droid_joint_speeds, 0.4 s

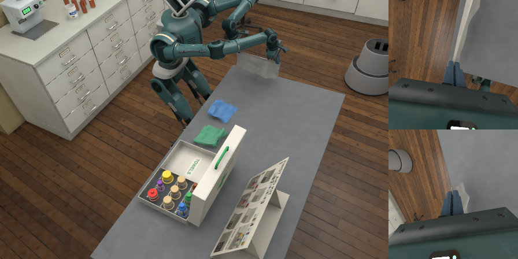R joints 99 -7 -97 44 -76 70 53, 601 106 165, 20 29 -94, -3 -95 -30, 2. L joints 109 28 -96 126 -86 100 93, 352 117 164, 22 27 -94, -1 -96 -28, 2. Torso joints 327. Base. Camera 1024 -1456 1343, -38 56 -74, 87 49 -8

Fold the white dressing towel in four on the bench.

[-0.09, 0.38, 0.00, 0.46, -0.03, -0.22, 0.06, 0.99, 0.04, -0.39, -0.23, -0.19, 0.00, -0.10, 0.15, 1.00, 0.001, 0.000, 0.000, 0.000]
